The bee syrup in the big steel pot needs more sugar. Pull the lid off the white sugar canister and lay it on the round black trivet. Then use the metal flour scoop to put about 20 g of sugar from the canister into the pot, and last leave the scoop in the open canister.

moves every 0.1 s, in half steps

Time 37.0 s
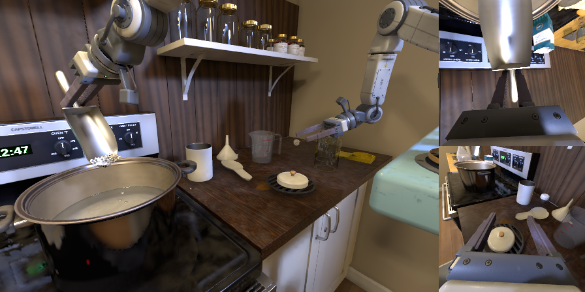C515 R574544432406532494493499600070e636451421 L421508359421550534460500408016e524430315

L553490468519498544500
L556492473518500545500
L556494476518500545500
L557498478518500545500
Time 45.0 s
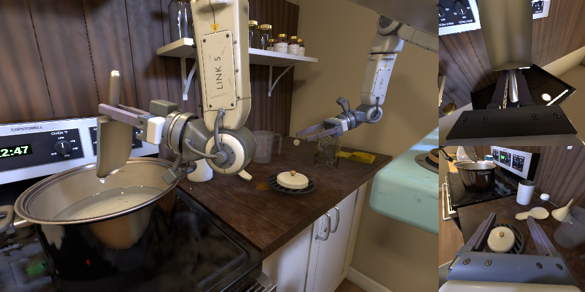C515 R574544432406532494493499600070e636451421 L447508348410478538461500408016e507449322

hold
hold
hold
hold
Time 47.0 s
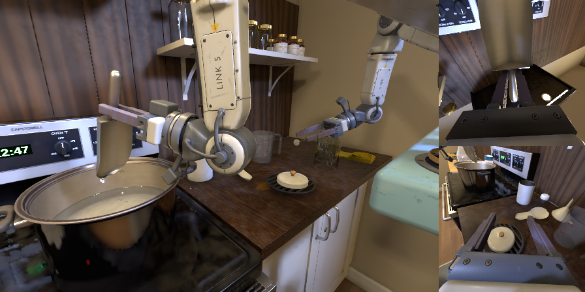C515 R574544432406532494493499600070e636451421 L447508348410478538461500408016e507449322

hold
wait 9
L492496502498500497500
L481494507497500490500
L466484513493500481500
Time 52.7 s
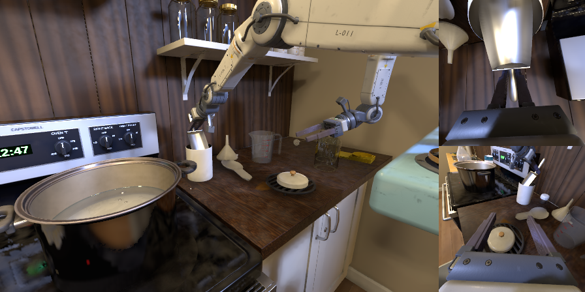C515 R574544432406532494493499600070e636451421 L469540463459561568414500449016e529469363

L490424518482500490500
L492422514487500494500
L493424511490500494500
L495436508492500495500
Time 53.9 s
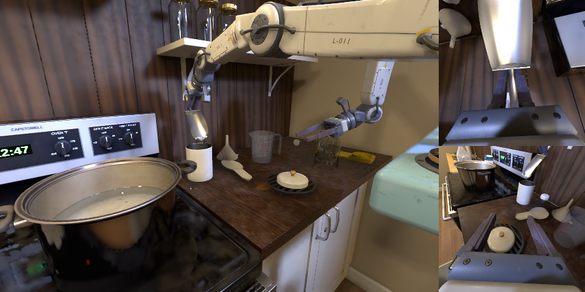C515 R574544432406532494493499600070e636451421 L468522466463570562414500449016e529473364

hold
hold
hold
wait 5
L498496497496502500500
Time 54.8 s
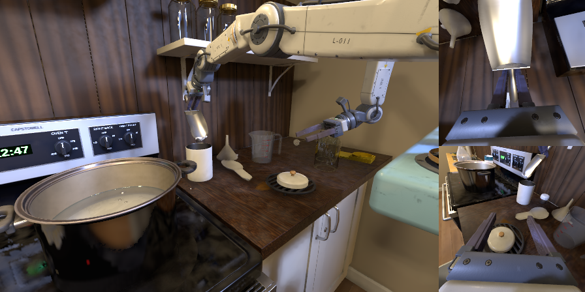C515 R574544432406532494493499600070e636451421 L468522466463570562414500449016e529473364

L497494490493502500500
L488492477488502500500
L479490461485502498500
L468490438481498495500
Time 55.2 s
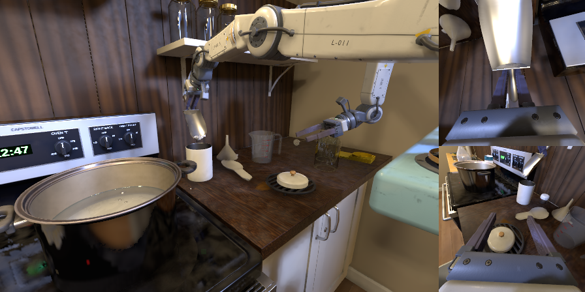C515 R574544432406532494493499600070e636451421 L466521463464573558413497450016e528474364

L461492419476494491500
L452494400475490489500
L449492391476488487500
L442490383480486486500
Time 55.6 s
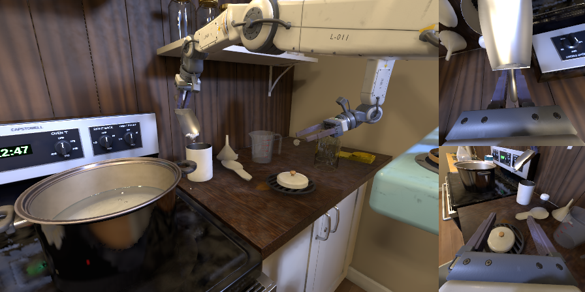C515 R574544432406532494493499600070e636451421 L460520452466580549415495448016e524471360

L439486378484482489500
L437484372489480493500
L437482367492478495500
L436482366496478498500
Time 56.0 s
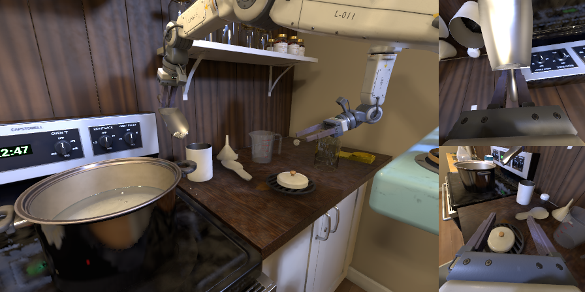C515 R574544432406532494493500600070e636451421 L449518430466586538421495439016e520460351

L434484367499478498500
L428486371500476500500
L421488375503474501500
L414488379505472504500
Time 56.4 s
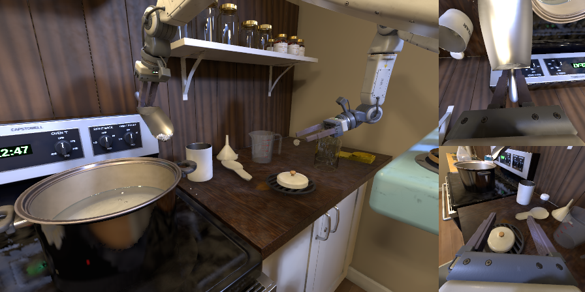C515 R574544432406532494493499600070e636451421 L440516412462586534428496431016e517450341

L409490379506472506500
L410488381509472511500
L416486383511472514500
L429484382514472520500
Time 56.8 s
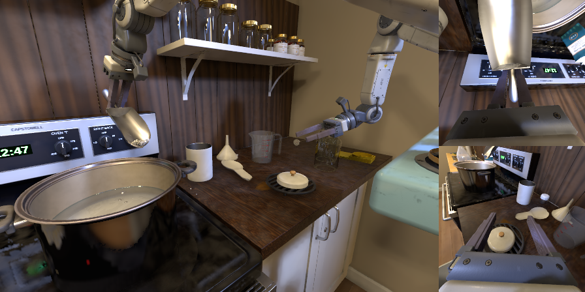C515 R574544432406532494493500600070e636451421 L424514391453583531441496420016e514446332

L444482380519474524500
L465478379520474530500
L481474379523476535500
L503474391524478537500
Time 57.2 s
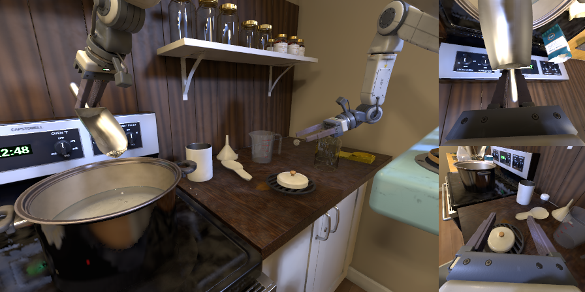C515 R574544431406532494493499600070e636451421 L417511373437571532453498412016e517437322

L517476404524482539500
L532480425523488542500
L542484442521492546500
L549488457521496546500
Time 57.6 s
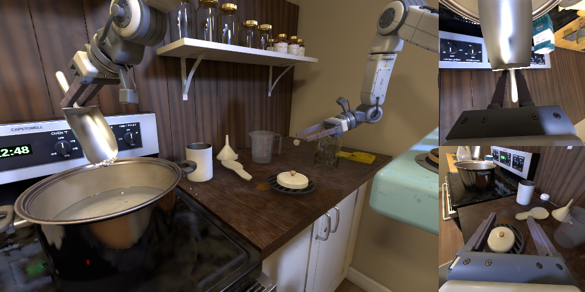C515 R574544432406532494493499600070e636451421 L420508360421551534460500408016e524430315

L555490467521498546500
L556492473521500546500
L557494475519500547500
L556498476518500545500
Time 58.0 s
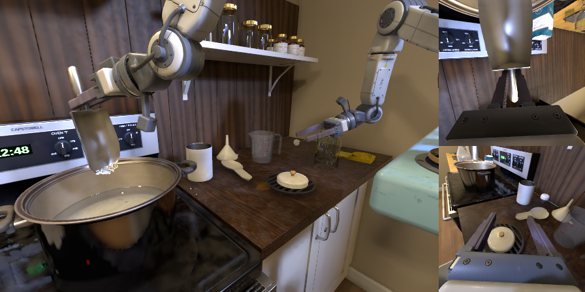C515 R574544431406532494493499600070e636451421 L429507355411526538461500408016e524430315

L556500476518500545500
L557500478521500546500
L558502477520500546500
L557502478519500544500
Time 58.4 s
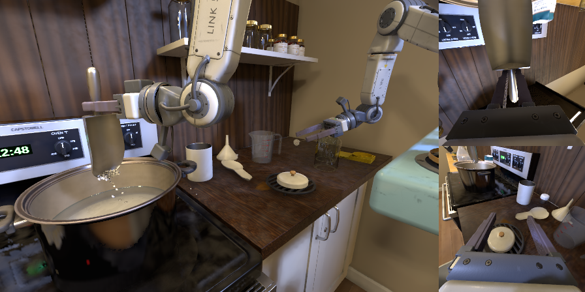C515 R574544432406532494493499600070e636451421 L438508351408500539461500408016e516437318

L554502477516500539500
L544500481512500532500
L535500484509500523500
L520498490506500515500
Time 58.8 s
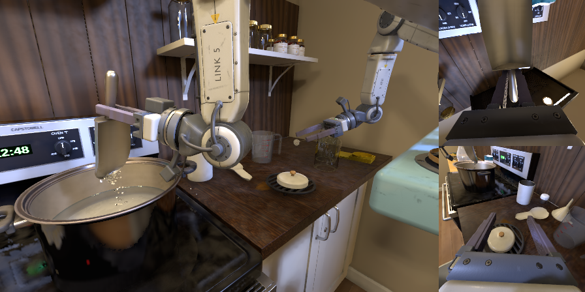C515 R574544432406532494493499600070e636451421 L445508348410481538461500408016e508447322

hold
hold
hold
hold
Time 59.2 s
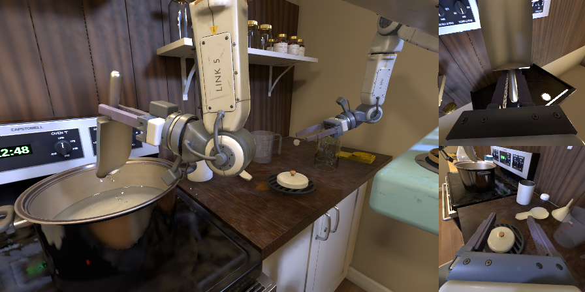C515 R574544432406532494493499600070e636451421 L446508347410477538461500408016e507449322

hold
hold
hold
hold
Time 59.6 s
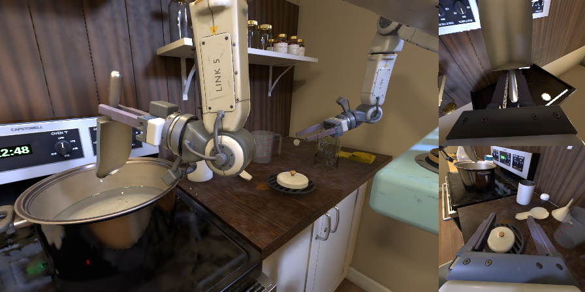C515 R574544432406532494493499600070e636451421 L446508347410477538461500408016e507449322

hold
hold
hold
hold
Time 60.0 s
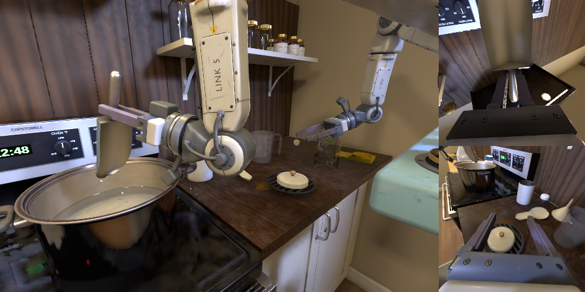C515 R574544432406532494493499600070e636451421 L446508348410477538461500408016e507449322

hold
hold
hold
hold
